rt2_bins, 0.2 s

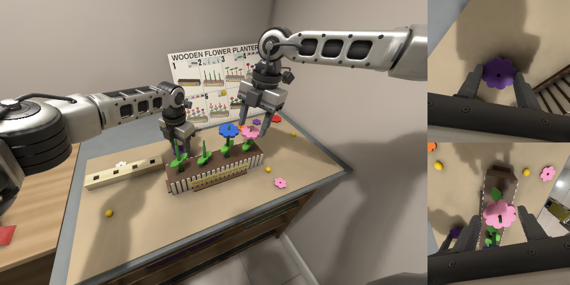R 470 -209 980, -7 12 -99, -84 -53 0, 60. L 552 4 853, 0 0 -100, -74 -68 0, 49. Base. Head -13 44. Camera 120 -18 1286, 70 -16 -69, -22 -98 0

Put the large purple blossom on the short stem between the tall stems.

0 142 112 129 121 124 135 115 120 122 151 128 128 123 164 128 128 128 128 128
